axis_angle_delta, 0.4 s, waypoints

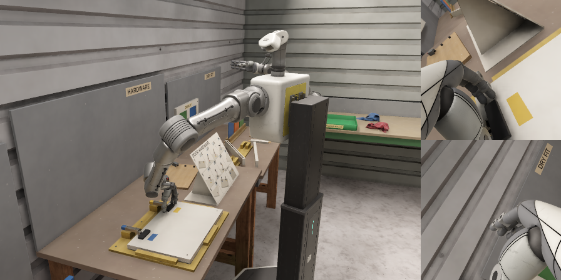R 535 -382 621, 63 77 11, 78 -62 -4, 104, tips 9 -10 133, 25 112 135, 7 113 135, -11 113 131. L 343 434 48, 1 1 -100, -31 95 1, 70, tips 12 -7 134, 25 -94 136, 7 -94 135, -11 -43 70. Base. Camera -648 1398 809, 59 -75 -31, -79 -61 0

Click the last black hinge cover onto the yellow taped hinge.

right position: 0.0 0.0 0.0
left position: 0.0 -0.1 0.9; gripper: 7.1; thumb: 0.0 0.0 0.0; index: 0.0 0.0 0.0; middle: 0.0 0.1 0.0; ring: 0.0 0.0 0.0
base: 0.0 0.0 0.0
